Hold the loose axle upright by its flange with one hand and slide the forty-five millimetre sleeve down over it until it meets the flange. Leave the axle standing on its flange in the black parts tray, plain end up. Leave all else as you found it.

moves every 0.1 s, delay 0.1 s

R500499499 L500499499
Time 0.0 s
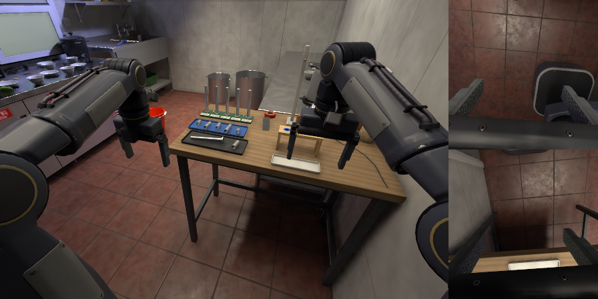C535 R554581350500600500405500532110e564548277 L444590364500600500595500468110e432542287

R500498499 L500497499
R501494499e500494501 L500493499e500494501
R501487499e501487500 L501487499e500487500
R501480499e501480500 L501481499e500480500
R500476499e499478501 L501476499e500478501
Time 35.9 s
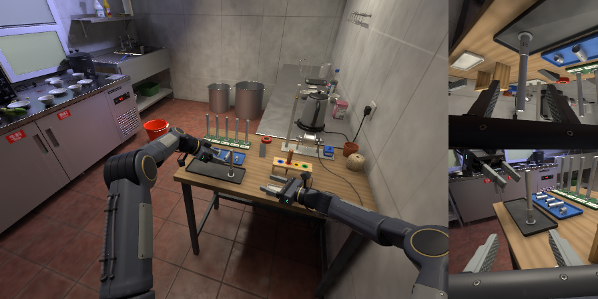C535 R540648401424517562563500578070e600597298 L491636429573562529464500593070e442576337

L487483493
L494491496
hold
hold
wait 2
L500499499
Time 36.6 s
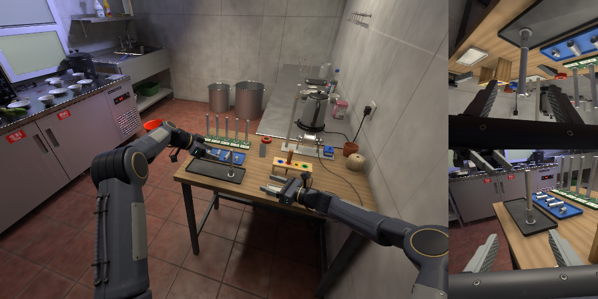C535 R540648401424517562563500578070e600597298 L488632427573562528464500593070e441574335

L499500500
L499501501
L499500500
hold
hold
hold
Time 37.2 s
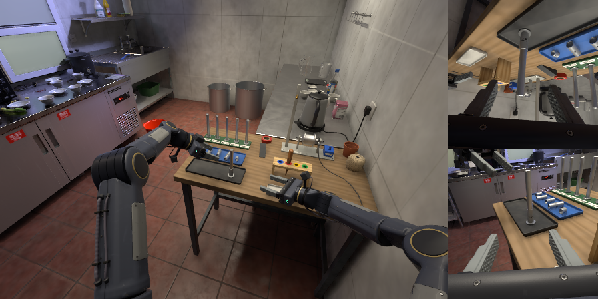C535 R540648401424517562563500578070e600597298 L487632428573562528464500593070e441574335

hold
hold
hold
hold
hold
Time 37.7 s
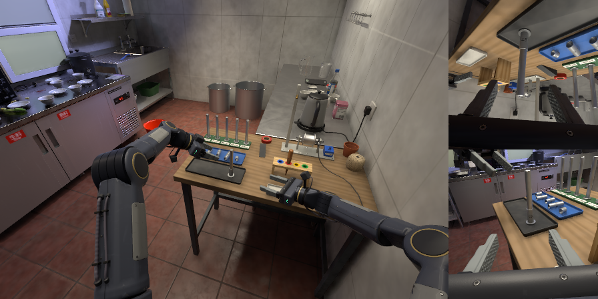C535 R540648401424517562563500578070e600597298 L487632428573562528464500593070e441574335

done
